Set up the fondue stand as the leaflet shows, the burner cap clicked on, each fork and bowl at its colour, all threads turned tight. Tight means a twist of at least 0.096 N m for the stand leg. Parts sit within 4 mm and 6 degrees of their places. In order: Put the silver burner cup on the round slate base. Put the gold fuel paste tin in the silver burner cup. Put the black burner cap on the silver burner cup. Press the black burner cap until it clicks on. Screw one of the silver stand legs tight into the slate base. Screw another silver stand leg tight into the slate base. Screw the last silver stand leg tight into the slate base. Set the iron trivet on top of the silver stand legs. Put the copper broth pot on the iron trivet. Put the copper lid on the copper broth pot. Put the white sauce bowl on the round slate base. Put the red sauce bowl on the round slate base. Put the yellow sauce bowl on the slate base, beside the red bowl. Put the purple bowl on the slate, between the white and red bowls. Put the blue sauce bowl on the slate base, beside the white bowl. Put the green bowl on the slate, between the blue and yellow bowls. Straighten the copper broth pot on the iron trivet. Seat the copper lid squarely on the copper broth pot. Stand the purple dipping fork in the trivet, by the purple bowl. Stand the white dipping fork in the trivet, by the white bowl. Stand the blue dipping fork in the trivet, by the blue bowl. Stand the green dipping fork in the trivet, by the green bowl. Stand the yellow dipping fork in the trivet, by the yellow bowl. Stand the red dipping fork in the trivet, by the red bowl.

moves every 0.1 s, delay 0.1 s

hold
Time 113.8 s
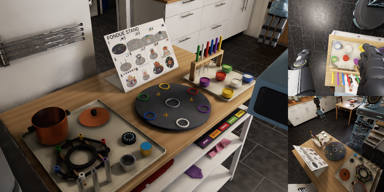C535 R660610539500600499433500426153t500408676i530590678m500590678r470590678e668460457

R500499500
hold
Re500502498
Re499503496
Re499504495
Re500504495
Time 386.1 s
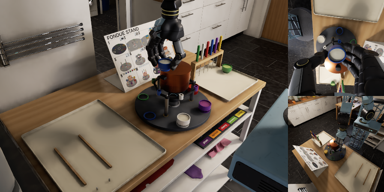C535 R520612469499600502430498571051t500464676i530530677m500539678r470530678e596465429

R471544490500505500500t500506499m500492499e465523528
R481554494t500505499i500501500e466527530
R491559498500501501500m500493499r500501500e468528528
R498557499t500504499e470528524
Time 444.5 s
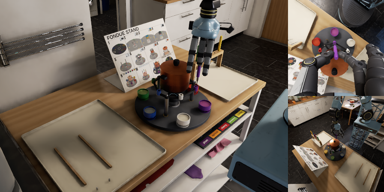C535 R561618482499600495467495406007t500484675i530599675m500514677r470595676e625468432

R500523500
R500516500
R501510499500500500500
R500505500
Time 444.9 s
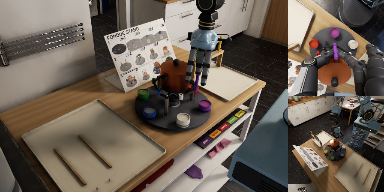C535 R561626482498600495467495406007t500484675i530599675m500514677r470595676e624471438

R500502500
hold
hold
hold
Rt500510496m500484494
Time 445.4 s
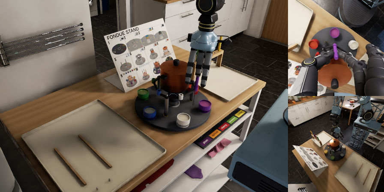C535 R561626482498600495467495406007t500484675i530599675m500514677r470595676e623471438

Rt500501500m500499500
Rt500499500m500501500
hold
R500500500500501500500t500499499m500500499
R500498500m500500499
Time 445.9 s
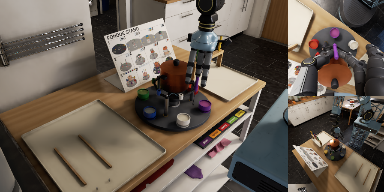C535 R561626482498600495467495406012t500482675i530599675m500516678r470595676e623471438

R500488500500500500500t500495500i500502499m500504500r500502499
R500478501t500489500i500513492m500510500r500514493
R502476505500503500500t500488501i500515491m500511501r500520489e507492486
R504479512500509500500t500492501i500515490e506494490
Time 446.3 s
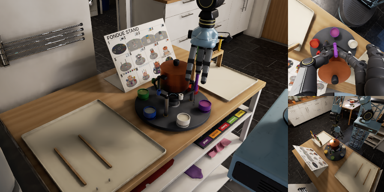C535 R562620482498600495466495406023t500476675i530605672m500522677r470602673e625468433

R507484526500519500500t500497501i500513490r500515489
R509488537500528500500i500510492m500501500r500512491
R512491547499537500500i500509493
R514493554499542500500r500505496
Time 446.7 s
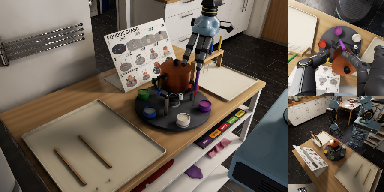C535 R565613495497600496437495422034t500470676i530621661m500528678r470622660e625469434

R515494557500544500500
R515496557501544500500i500501499
R515497557501544500500r500502498
R515498557501544499500r500503497e490516522
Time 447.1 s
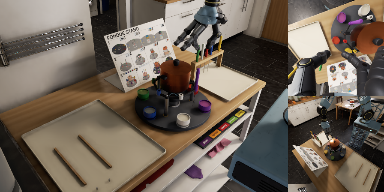C535 R571611520494600498402494479034t500471676i530623659m500527678r470622659e621474442

R515500558501545499500i500502498
R515502557501544500500
R513504553501541500500
R512506547501537500500r500504496
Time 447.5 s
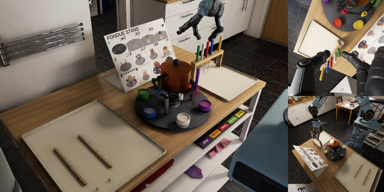C535 R578610545495600502411495544034t500471676i530623659m500527678r470622659e616483453

R509509536501528499500i500503497
R506512524501519499500
R502515512501509500500
R501516503501502500500
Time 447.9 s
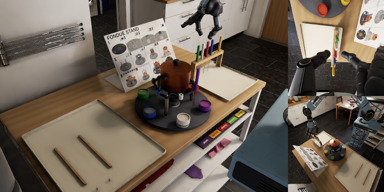C535 R582615559496600503434495575034t500471676i530623659m500527678r470622659e612490461

R500512500
R500506499
hold
R500501499
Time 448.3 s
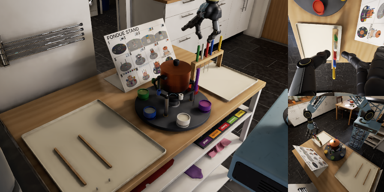C535 R582619559497600504434495575034t500471676i530623659m500527678r470622659e612491462

hold
hold
hold
R499509500
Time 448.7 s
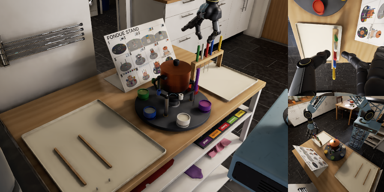C535 R582619559496600504434495575034t500471676i530623659m500527678r470622659e612491462

R499518499
R499523499
R500521500
R500514500
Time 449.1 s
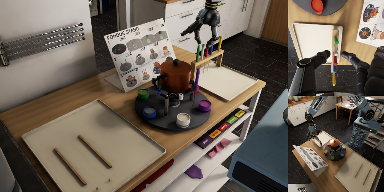C535 R582628559497600504434495575034t500471676i530623659m500527678r470622659e611495465

R500508500
hold
hold
hold
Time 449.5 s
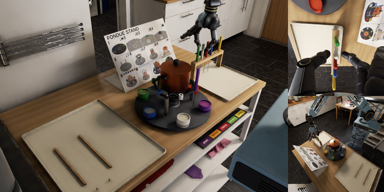C535 R582630559497600504434495575034t500471676i530622659m500527678r470622659e611496466

hold
Rt500502500i500502498m500498500r500503498
Rt500506500m500495500
Rt500509500m500492500
Rt500511500m500489500
Rt500505500m500496500
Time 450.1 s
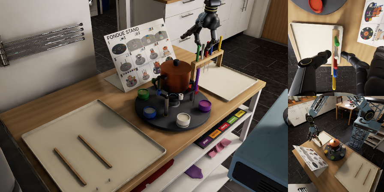C535 R582630559496600504434495575023t500476676i530622660m500522678r470624657e611495465

R500500499500499500500t500508497i500502498m500489496r500498502
Rt500502500i500503497m500499500r500501500
R500498500t500504500m500496501
R500492500t500508497i500502498m500488496r500498502
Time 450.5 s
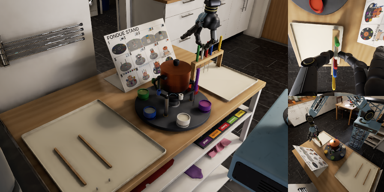C535 R582630559496600504433495574012t500482675i530621661m500516677r470625657e611495465

R500483500500501500500t500518492i500499501m500472486r500494505
R500470500t500523488i500495504m500465479r500491507
R499459501t500520490i500493506m500470483r500491507
R499451501t500520491i500492506m500470484r500492506e504482484
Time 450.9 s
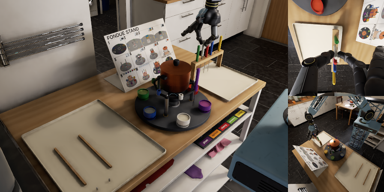C535 R582620559496600504434495575007t500484675i530617663m500514677r470618663e611490461

R500449499i500493505r500492505e505482483
R502458495500499500500i500495503r500492505
R503469488500497500500r500492505
R507474474499494500500i500501499r500492505
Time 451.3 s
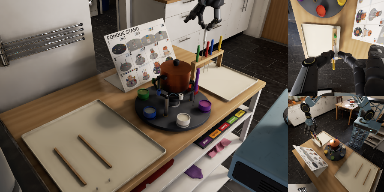C535 R582601557496600505433494574007t500484675i530606672m500514677r470608669e613482453

R511474461499491500500r500492505
R512473452500488500500r500493504
R512475448500487500500
R509476446499486500500
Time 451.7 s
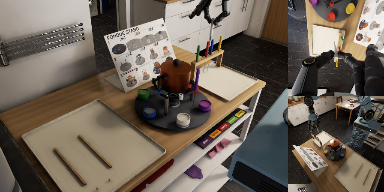C535 R586590540496600504423494563007t500484675i530603673m500514677r470600675e617468435

R507477445499485500500
R502478444499485500500r500499500
R496478444499485499500
R489480445498484499500
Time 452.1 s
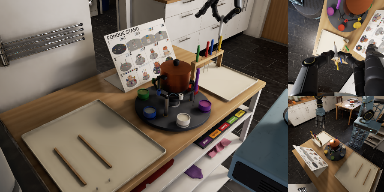C535 R588580516495600504411494544007t500484675i530603673m500514677r470597675e616457411

R482482446498483500500r500497501
R473485449499483500500
R466487452499483500500
R459492456499483500500
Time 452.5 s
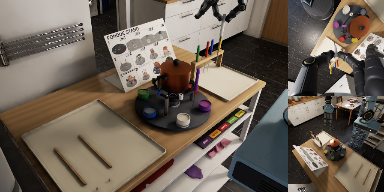C535 R579573493495600503402495520007t500484675i530603673m500514677r470595676e610451391

R456497460499484500500
R453503464498485500500
R451510467498485500500
R453521472499487501500
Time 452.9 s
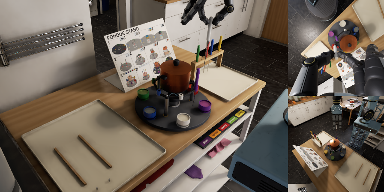C535 R559572476496600501400496497007t500484675i530603673m500514677r470595676e606450384

R459532476499489501500
R471539483500492501500e500505530
R482542490500495501500
R493533496
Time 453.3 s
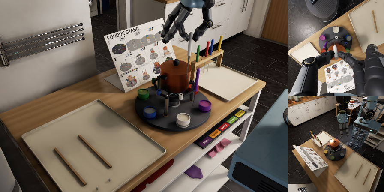C535 R544587467496600500402496482007t500484675i530603673m500514677r470595676e606452396

R498522498
R500512499500500501500
R500507500
R500503501
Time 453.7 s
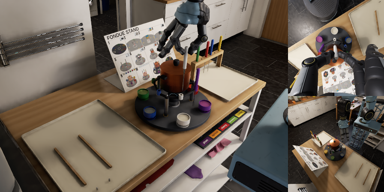C535 R543596466495600499402495481007t500484675i530603673m500514677r470595676e605453401

hold
hold
hold
hold
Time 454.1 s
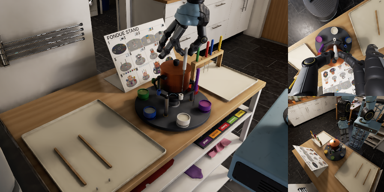C535 R543596466495600499402495481007t500484675i530603673m500514677r470595676e605453401

R499504499
R498509497
R498509497
R499505499
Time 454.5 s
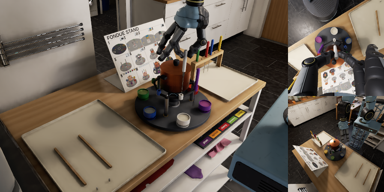C535 R542599466495600499402495481007t500484675i530603673m500514677r470595676e605454403

R500504499
R500505500
R500506500
R500504500
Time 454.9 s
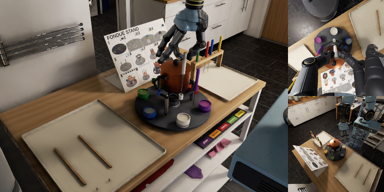C535 R542601466495600499402495481007t500484675i530603673m500514677r470595676e605454405

R500502500
hold
hold
Rt500519492
R501501499
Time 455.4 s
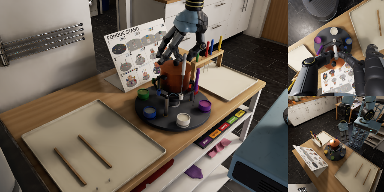C535 R542602466495600499402495481007t500484675i530603673m500514677r470595676e605455406

R501510499
R500520500
R500530501
R500535501
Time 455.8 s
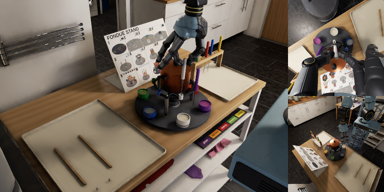C535 R542610466495600499402495481007t500484675i530603673m500514677r470595676e604457412

R500535500
R501531499t500518492m500471485
R501523500
R500515500
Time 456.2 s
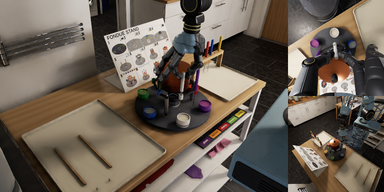C535 R543623466495600499402495481007t500484675i530603673m500514677r470595676e600462423

R500509499
R500506500
R501503500
hold
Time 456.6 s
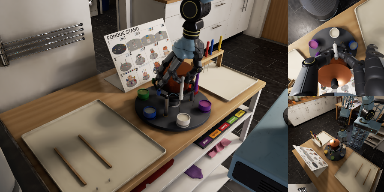C535 R542626466495600499402495481007t500484675i530603673m500514677r470595676e599463425

hold
hold
Rt500509497i500503499m500485494
Rt500499500i500501500m500499500
Rm500501500
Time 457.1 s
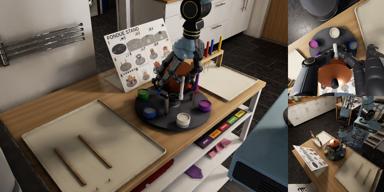C535 R543626466495600499402495481008t500484675i530604673m500515677r470595676e599463425

R500501500500501500500t500499500
Rt500499500
R500498500t500499500i500502499m500501500r500502499
R500487500t500495500i500505497m500505500r500505497
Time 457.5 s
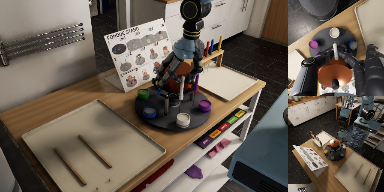C535 R543626466495600499402495482012t500482675i530603674m500516677r470595676e599463425

R501476501t500489500i500509494m500510500r500516491
R505472507500501500500t500489500i500514490m500510500r500520488
R508474517500504500500i500510493r500520488
R515478533499509500500i500513489r500512492
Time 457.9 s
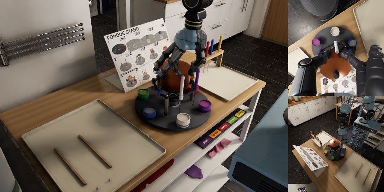C535 R544615469495600500401495484031t500472676i530614666m500526678r470614665e603459417

R523483546499513500500i500509492r500510493e514503508
R527487554500514500500i500507494e514506515
R528490556500515500500i500505496r500505496e511508518
R527492555500516499500e509510520
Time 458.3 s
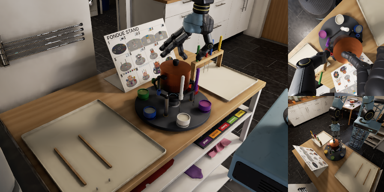C535 R555609491494600500400494505034t500470675i530624658m500527678r470623658e609461423

R527494555500516499500i500501499
R528496556501515500500
R528497556501515500500
R528498555501516500500i500502498
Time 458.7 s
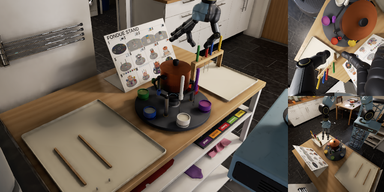C535 R568606515495600501404494528034t500470675i530622659m500527678r470625657e613467433

R527499556501516499500
R527500556501515499500
R527502556501515500500
R528503556501516500500
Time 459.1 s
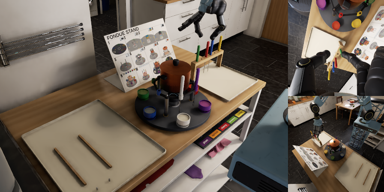C535 R580606540495600502414495550034t500470675i530622659m500527678r470625657e615476446

R528505555501516500500
R526508555501515500500e505531533
R525511553501514499500e505533533
R522515544501512499500
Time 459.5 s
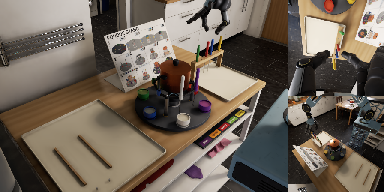C535 R593609564496600503428495569034t500470675i530622659m500527678r470625657e617490461

R515519532501509500500
R507520516
R502519505502501500500
R499514499
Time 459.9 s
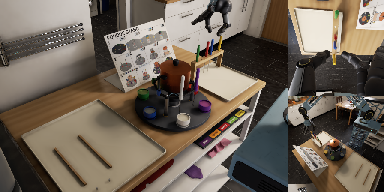C535 R597617573496600503434495575034t500470675i530622659m500527678r470625657e618499468

R498507499
R499502500
hold
R500500499
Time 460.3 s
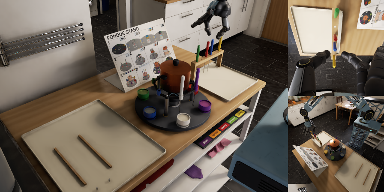C535 R597619573496600504434494575034t500470675i530622659m500527678r470625657e617499468

hold
hold
hold
R499509499
R499518498
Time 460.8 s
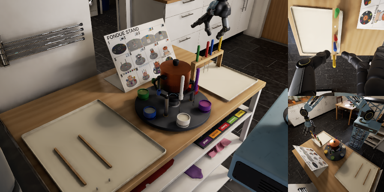C535 R597620573496600505434494575034t500470675i530622659m500527678r470625657e617499469

R499519498
R500513498
R500510499
R500510500
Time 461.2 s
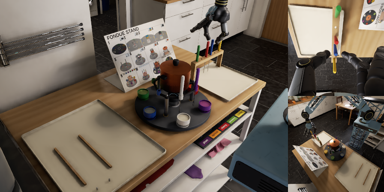C535 R597627572496600504434494575034t500470675i530622659m500527678r470625657e617502470

R500509500
R500506500
hold
hold
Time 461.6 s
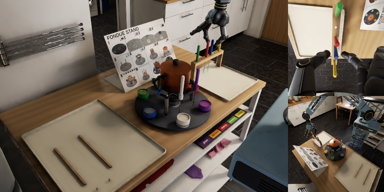C535 R597630572496600504434494575034t500470675i530622659m500527678r470625657e617503471

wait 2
Rt500503500m500498500
R500500500500501500500t500506500m500494500
Rt500509500m500491500
Rt500511500m500489500
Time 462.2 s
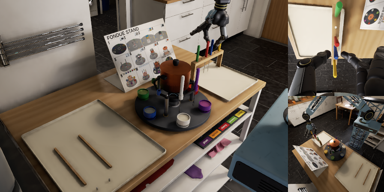C535 R597630572496600504435494575025t500475675i530622659m500523678r470625657e617503471

Rt500505500m500497500
Rt500507498i500501499m500490497r500498501
R500500499500501500500t500500501i500503498m500500501r500500499
R500499499t500503501m500497501r500501499
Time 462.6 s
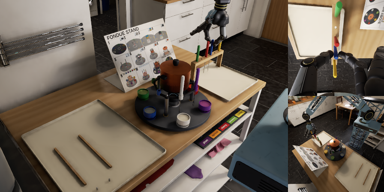C535 R597630572496600504435494576011t500481675i530622660m500515677r470623658e617503471

R500491500500499500500t500506498i500501499m500491497r500500501
R500482500t500519492i500495504m500473487r500496504
R500467500t500525487i500493506m500463478r500493506
R500455500t500522489i500492506m500467482r500490508
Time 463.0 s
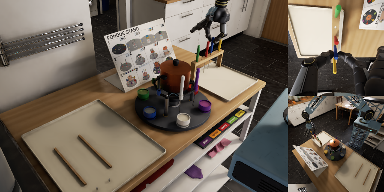C535 R597623572496600505434494575007t500484675i530620661m500514677r470619662e617500469

R499445501t500521490i500492506m500468483r500492506
R499440501i500492506r500494504
R499437501i500492505
R500439499t500520491i500492505r500500499
